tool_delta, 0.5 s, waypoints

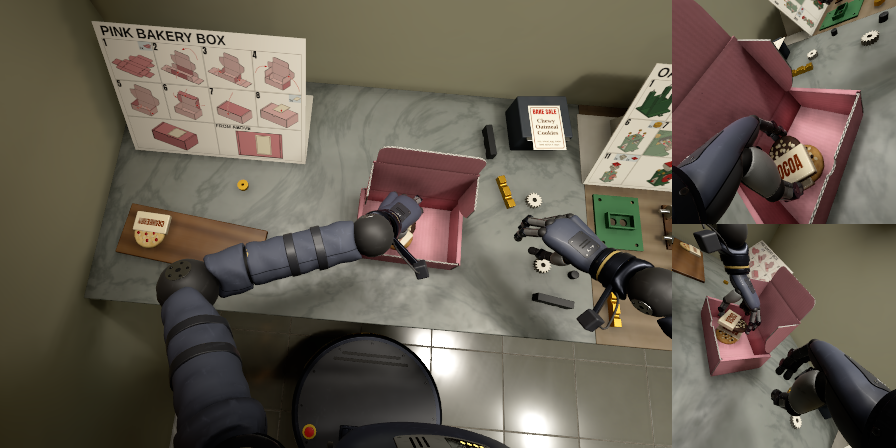R 384 778 174, -16 97 20, -59 -26 77, 22, tips 15 28 125, 24 65 125, 6 65 125, -10 40 66, -21 40 59. L 151 875 229, -1 100 0, -68 -1 -73, 76, tips 15 -5 124, 24 -96 127, 6 -95 125, -11 -42 56, -22 -42 51. Base. Camera 947, 1 97 26, 100 -1 0

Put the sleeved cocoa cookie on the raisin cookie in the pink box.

R501500500500500500499t500500500i500500501m500499500r500500500l499500499 L499500541501500500499t500501500i500499500m500499500r500500500l501501500 B500500500
